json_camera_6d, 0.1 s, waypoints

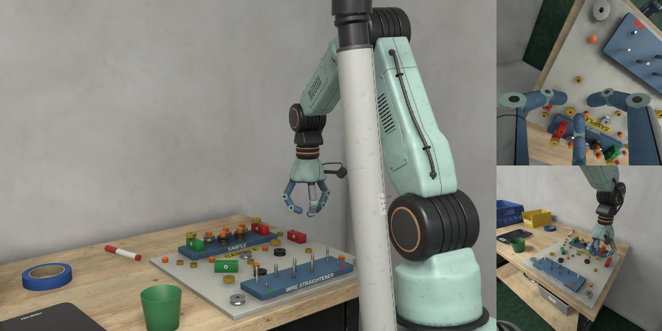R 155 126 1404, 3 98 18, -80 13 -59, 32, tips 0 -28 133, 19 11 132, -19 11 132. Base. Camera 509, -2 -98 -19
{"arm": {"position": [0.155, 0.126, 1.404], "rotation": [0.603, 0.131, -0.787, -0.798, 0.132, -0.589], "gripper": 0.032, "thumb": [0.000, -0.028, 0.133], "index": [0.019, 0.011, 0.132], "middle": [-0.019, 0.011, 0.132]}, "base": [0.000, 0.000, 0.000]}

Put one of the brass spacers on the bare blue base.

{"arm": {"position": [0.155, 0.165, 1.412], "rotation": [0.581, 0.142, -0.801, -0.813, 0.128, -0.567], "gripper": 0.028, "thumb": [0.000, -0.023, 0.132], "index": [0.020, 0.011, 0.133], "middle": [-0.020, 0.011, 0.133]}, "base": [0.000, 0.000, 0.000]}
